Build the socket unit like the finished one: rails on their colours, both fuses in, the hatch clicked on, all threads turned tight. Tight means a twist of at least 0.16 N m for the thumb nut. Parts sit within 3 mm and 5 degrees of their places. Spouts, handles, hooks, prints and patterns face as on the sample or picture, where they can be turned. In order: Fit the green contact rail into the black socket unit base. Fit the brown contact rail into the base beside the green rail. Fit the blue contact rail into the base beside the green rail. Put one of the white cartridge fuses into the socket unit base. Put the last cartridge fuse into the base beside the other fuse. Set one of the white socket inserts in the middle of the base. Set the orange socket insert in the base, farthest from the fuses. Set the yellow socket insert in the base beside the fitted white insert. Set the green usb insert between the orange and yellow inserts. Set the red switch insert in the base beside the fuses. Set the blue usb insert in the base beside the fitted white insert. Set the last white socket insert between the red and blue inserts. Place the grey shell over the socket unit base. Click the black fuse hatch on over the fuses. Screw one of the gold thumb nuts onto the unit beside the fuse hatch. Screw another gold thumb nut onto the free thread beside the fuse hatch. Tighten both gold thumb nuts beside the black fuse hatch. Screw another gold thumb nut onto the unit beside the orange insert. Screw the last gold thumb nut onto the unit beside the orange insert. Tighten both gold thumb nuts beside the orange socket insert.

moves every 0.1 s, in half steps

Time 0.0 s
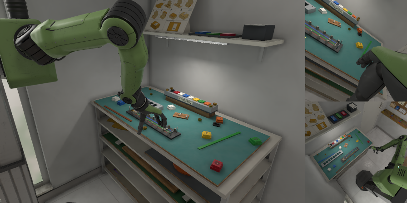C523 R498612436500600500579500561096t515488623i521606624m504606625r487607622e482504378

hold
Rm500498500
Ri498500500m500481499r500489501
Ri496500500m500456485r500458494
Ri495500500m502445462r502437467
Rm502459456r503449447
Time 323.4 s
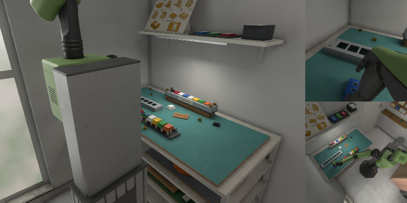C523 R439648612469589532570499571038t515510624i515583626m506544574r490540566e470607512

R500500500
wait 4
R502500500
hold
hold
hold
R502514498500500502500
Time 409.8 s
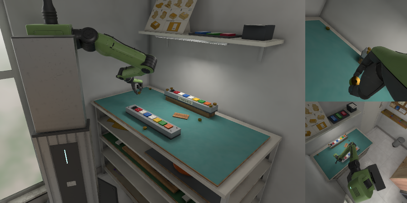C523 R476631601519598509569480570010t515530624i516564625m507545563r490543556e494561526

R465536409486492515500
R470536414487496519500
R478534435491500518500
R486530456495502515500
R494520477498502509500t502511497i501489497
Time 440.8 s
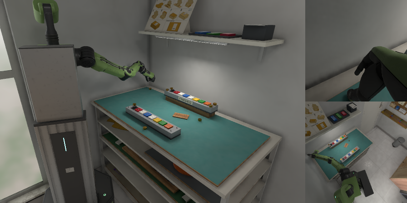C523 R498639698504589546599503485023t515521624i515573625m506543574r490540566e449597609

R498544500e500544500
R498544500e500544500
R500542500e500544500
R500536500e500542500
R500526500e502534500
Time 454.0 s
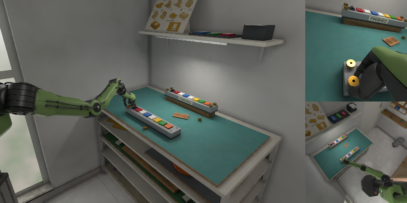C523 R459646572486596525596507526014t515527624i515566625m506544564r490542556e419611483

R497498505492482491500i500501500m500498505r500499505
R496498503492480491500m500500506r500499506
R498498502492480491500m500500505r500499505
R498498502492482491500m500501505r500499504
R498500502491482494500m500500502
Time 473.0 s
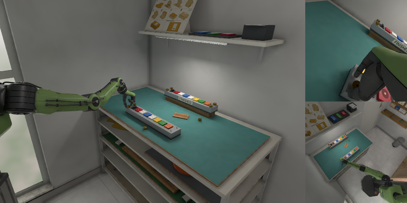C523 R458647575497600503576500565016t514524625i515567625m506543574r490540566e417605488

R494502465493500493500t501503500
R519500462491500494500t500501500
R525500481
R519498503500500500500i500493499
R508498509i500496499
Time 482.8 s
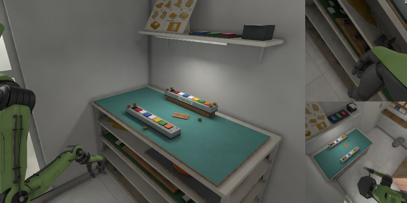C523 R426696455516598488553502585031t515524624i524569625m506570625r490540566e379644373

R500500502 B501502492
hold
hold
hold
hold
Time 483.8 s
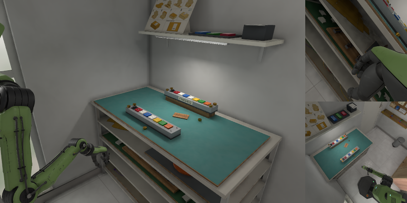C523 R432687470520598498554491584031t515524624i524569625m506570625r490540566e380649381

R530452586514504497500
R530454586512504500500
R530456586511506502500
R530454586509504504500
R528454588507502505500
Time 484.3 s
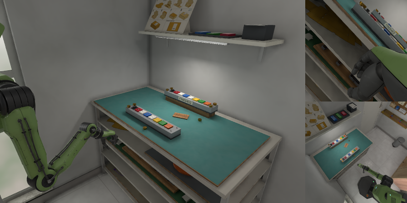C523 R440674494518598506558484580031t515524624i524569625m506570625r490540566e386655407

R528454588503500506500
R526454589499498506500
R526454589497496507500
R526454589495494507500
R526454589493494507500
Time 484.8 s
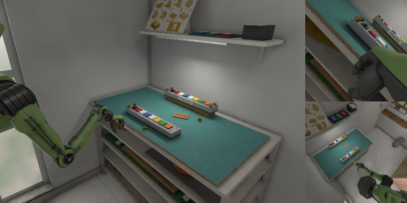C523 R448662518512599504556490582031t515524624i524569625m506570625r490540566e395651437

R525454591491492508500
R523454591488490510500
R522456589486488511500
R520458586483488509500
R518462578483488509500
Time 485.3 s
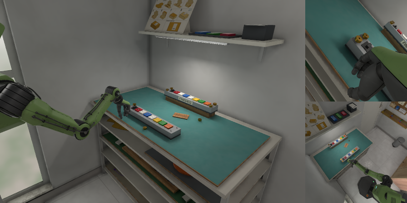C523 R454650542502600491547507588031t515524624i524569625m506570625r490540566e407632465

R515466572485488507500
R512470567489488504500
R512472567494490501500
R513474569502490498500
R511478573508488490500
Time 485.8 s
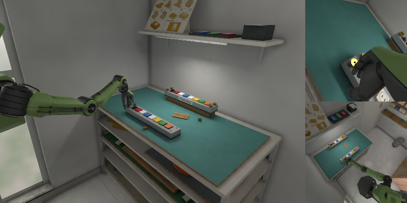C523 R457642561502599485537513592031t515524624i524569625m506570625r490540566e413607482

R509484574514488487500
R505498558516492487500
R501510538513494492500
R499514518507498495500
hold
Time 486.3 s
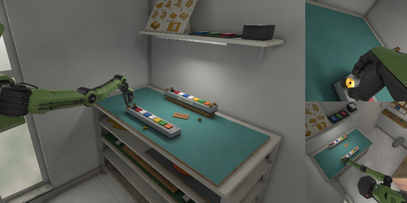C523 R459642572510599495532501595031t515524624i524569625m506570625r490540566e413596487

hold
hold
R500508500500500500500i500501500
R500516502t500505499i500499500m500498500r500500499
R500516502t500501500r499500500
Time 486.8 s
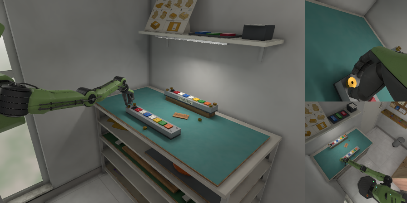C523 R459644573510599495532501595028t515526624i524569625m506569625r490540566e413596487

R500514500t500505499r500500499
R500512500t500499500r500500501
R500508500
hold
R500502500
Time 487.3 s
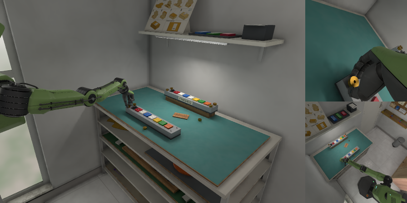C523 R459646573511599495532501595027t515526624i524568625m506568625r490540567e413596487

hold
R500500500
Rt500502500i500497500m500496500
Rt500503500i500496500
Rm500496500
Rt500503500i500496500m500496500
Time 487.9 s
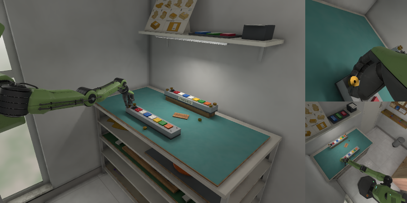C523 R459647573511599495532501595022t515528624i524565625m506564625r490540567e413596487

Rt500498500i500496500m500495500
Ri500496500m500501500
Rt500506499i500498500m500497499r500500499
Rt502521494i499492497m499490496r500500497
Rt503527490i498489495m499487494
Rt503525491i498489495m499487494r500500497
Ri498488496m500487494r500500497
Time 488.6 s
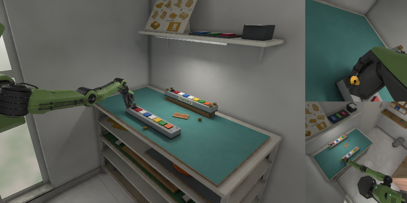C523 R459647573510599495532501595016t515531623i524562624m506562625r490540564e413596487

Rr500500497
Rt502524491r500500497
Rr500500497
hold
R500500500500502502500r500501497
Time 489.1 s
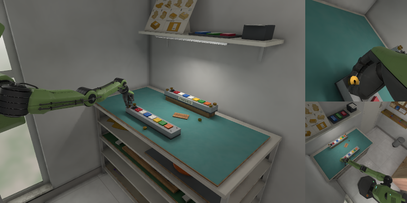C523 R459647573510599495532501595016t515530624i524561625m507562625r490540559e413596487

R500500500505512507500
R502500500509524515500
R504500499510532519500r500501499
R504500499512532520500t504526490i497488496m499486494
R504500497512532520500t505528489i497488495r500502499
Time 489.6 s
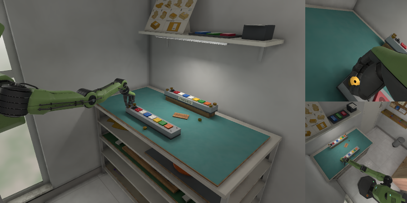C523 R459647573497600502552500585016t512531623i524560625m507562625r490542556e414598486

R506500497510532521500t508532487i497486495m498484493
R506502497510532519500t509534484i497484493m498481491
R506502497511532518500
R506500497511532518500t510534484
R506500497510530519500i496484493m502483492
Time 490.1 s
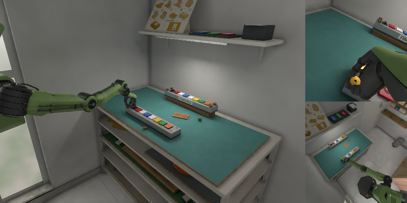C523 R459647572481597515574504567014t511532623i525560625m503561624r490543556e414603484

R504500497506520511500
hold
R502500500
R502500500t512534484i496483492
hold
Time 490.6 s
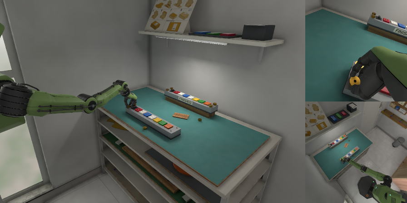C523 R459647572478596519579506561014t511532623i525560625m504561624r490543556e414604484

Rt509526490i496487495m501487495
Rt502509498i498496499m501496499
Rt499499500i500501500m500501500
Rt499498500i500501500m499502500
Rt500498500i500503500m499504500
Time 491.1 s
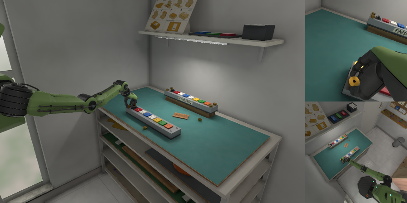C523 R459647572478596520579506561019t511529624i525563625m504562625r490543556e414604483

Rt500497499i500504499m499504500
Rt502494500i500506500m501508501r500498504
Rt503496500i499505500m501509500r500497506
Rt503498501m502508501r500498507
Rm502506501r500499506
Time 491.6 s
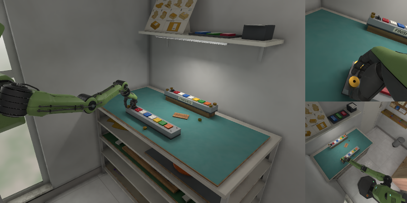C523 R459647572478595520579506560031t513524624i524569625m505570624r490541560e414604483

Rm503504501
Rt501500500r500500503
hold
Rm501503501r500500501
hold
hold
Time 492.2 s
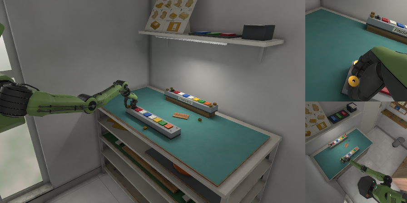C523 R460647572478595520580506560032t515524624i524570625m507571625r490540566e414604483

R497500505497492496500t500501500m500501501
R495500507494486491500t501510498i499496499m499497499r500500498
R494500509494482491500t502519495i499491498m499492498r500500497
R492502510494482489500t502523493i499489497m500490497r500500497
R493500507496482489500t502517495i499493498m500494498r500500497
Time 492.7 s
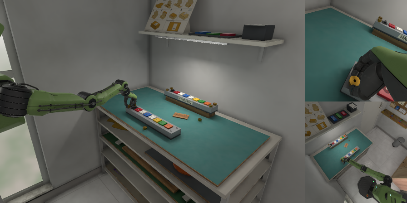C523 R459647572482598513573504569018t514531623i523564624m506564623r490540563e414601485

R497498507496482489500t501493502i501506502m501505503r500500503
R497500507494484491500t502491502m501507503
R497500507494484491500t501491502i501507502m501507503
R495500505494482489500t501496500i500502500
R495500507496482489500t500501500i500499500
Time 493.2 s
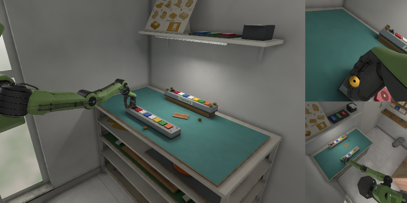C523 R459647572491599506560501580031t515523625i524570626m506567625r490540566e414599486

R495502507496482489500m500506501
R495504505494482491500i500499500m500506501
R494504503492484491500
R494502503494484491500
R494502503494484491500
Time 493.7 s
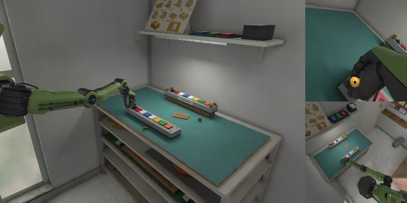C523 R459647573500600500547500588031t516525625i524569626m506571626r490540566e414597487

R496502503494482491500
R496502501494482489500
R496502501494484491500
R498500500494484491500m500498500
R498498502494484491500m500497500
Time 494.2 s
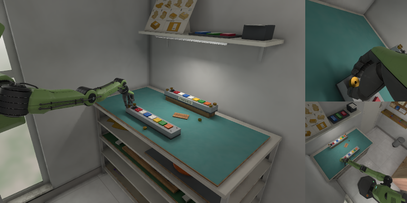C523 R458647573510599495532501595031t516525625i524569626m506571626r490540566e413595488

Rm500497499
R500500500500498498500
hold
R500500500500500500500
hold
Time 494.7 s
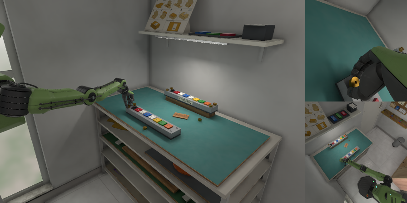C523 R458647573512599495530502595030t516525625i524569626m506569625r490540566e413594488

hold
Rt499505500i500494500m500496500
hold
Rt500505500i500493500m500495500
Rt500500499i500493499m500495500
Ri500493499m500495500
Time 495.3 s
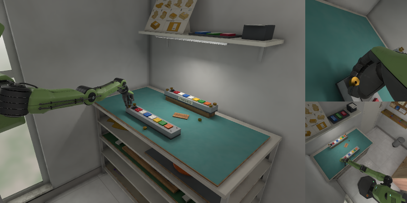C523 R458647573512599495530502595021t515527625i524561626m506563625r490540566e413594488

Ri500494500m500495500
Rt500508498i499498499m500498499
Rt502523493i498492496m500493496r500500497
R500500498t504535486i497486493m499487492
Rt504537484i496483492m499484491r500500497
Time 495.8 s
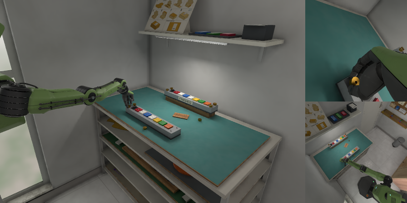C523 R458647573512599495530502595015t516530623i525558625m506561624r490541564e413594488

Rt503535485i496483493r500500497
Rm499484492r500500497
Rr500500497
Rr500500497
hold
Rt501534485r500501497
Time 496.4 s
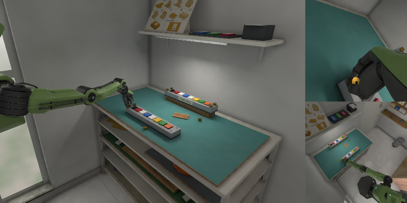C523 R458647573512599495530502595014t517530624i523558625m505561624r490541559e413594488

R504498499503506504500
R506498497505514507500
R508498497506516509500r500501499
R508498497506518511500
R509498496508524513500
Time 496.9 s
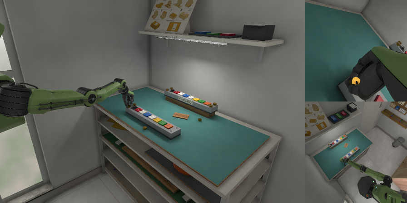C523 R458647573504600498540500591014t515530624i523558625m505561624r490542556e413596487

R509498494509530517500
R509498494510532519500
R511500494510532521500
R511500492512534520500m500481491r500501499
R511500492512534520500
